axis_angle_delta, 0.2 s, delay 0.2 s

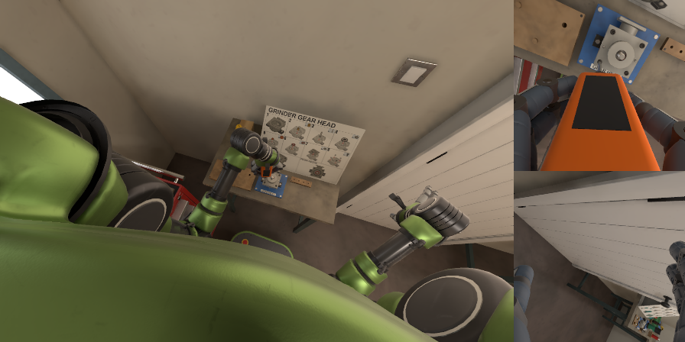R 436 -432 242, 66 -39 -64, 55 -33 77, 126, tips 0 -75 146, 12 74 147, -12 74 147. L 404 97 192, 1 0 -100, 34 -94 0, 35, tips 0 27 143, 12 -26 145, -12 -25 146. Base. Head 20 66. Camera 89 20 918, 38 14 -91, 34 -94 0

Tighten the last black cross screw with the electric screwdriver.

right position: -0.1 0.0 0.0; rotation: -0.01 -1.00 0.04 0.1; index: 0.0 0.0 0.0; middle: 0.0 0.0 0.0
left position: 0.1 -0.1 2.3; rotation: 0.30 -0.94 0.16 0.1; gripper: 2.0; thumb: 0.0 -3.2 -1.5; index: 0.0 2.5 -0.9; middle: 0.0 2.6 -0.9
base: 0.0 0.0 0.0
